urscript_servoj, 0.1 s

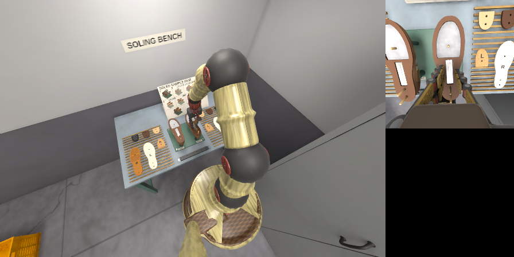R joints 8 12 34 101 0 33 -8, 527 -72 151, 0 0 -100, -1 -100 0, 27. Torso joints 287. Base. Camera 40 162 956, 48 -22 -85, -41 -91 0
servoj([0.1481, 0.2125, 0.5886, 1.7642, 0.0049, 0.5701, -0.1468])
rq_move(203)
set_torso([0.287])
set_base([0.000, 0.000, 0.0000])

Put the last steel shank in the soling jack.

servoj([0.1507, 0.2057, 0.5829, 1.7653, 0.0038, 0.5822, -0.1485])
rq_move(125)
set_base([0.000, 0.000, -0.0003])
